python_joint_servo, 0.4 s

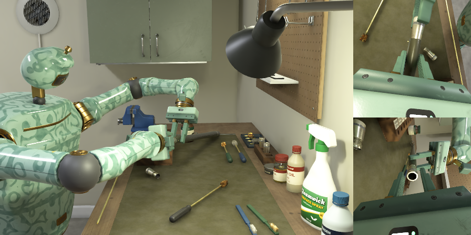R joints 103 15 -93 101 -98 11 83, 478 192 1054, 9 97 -21, -14 22 96, 37. L joints 139 64 -118 99 -72 93 84, 485 271 1041, -5 -55 -83, -99 12 -1, 28. Torso joints 233. Base. Camera 827 -1016 1397, -25 95 -20, 97 26 -1
right.servo_j([1.797, 0.267, -1.615, 1.762, -1.712, 0.195, 1.447])
right.gripper.move(0.037)
left.servo_j([2.422, 1.120, -2.061, 1.729, -1.254, 1.630, 1.466])
left.gripper.move(0.028)
torso.move(0.233)
base.move(0.000, 0.000, 0.000)

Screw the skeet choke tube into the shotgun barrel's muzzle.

right.servo_j([1.811, 0.267, -1.624, 1.762, -1.696, 0.198, 0.531])
left.servo_j([2.423, 1.115, -2.059, 1.722, -1.252, 1.643, 1.437])
left.gripper.move(0.000)
